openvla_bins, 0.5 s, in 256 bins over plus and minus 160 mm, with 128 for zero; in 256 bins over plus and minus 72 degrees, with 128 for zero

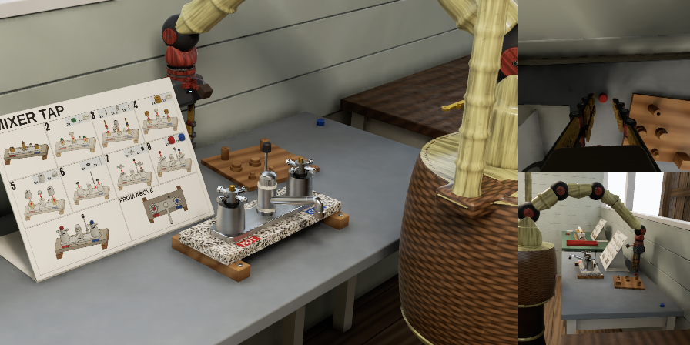R -177 -48 1977, -3 92 40, 67 -28 69, 35. Base. Camera 810, 4 -92 -40

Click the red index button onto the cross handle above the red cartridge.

126 141 133 128 128 128 68 128 128 128
